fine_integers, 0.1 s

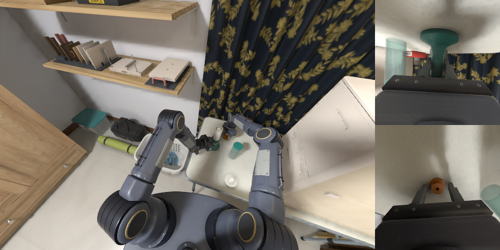R 653 -226 19, -1 1 -100, -88 -47 0, 54. L 572 -130 62, 54 -71 -45, 80 60 1, 31. Base. Camera 50 9 841, 64 8 -77, 13 -99 0
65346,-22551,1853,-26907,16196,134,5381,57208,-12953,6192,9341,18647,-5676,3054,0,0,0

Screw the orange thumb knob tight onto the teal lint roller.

65363,-22555,1896,-26878,16190,82,1659,57234,-13032,5912,9330,18687,-5687,0,-14,12,3
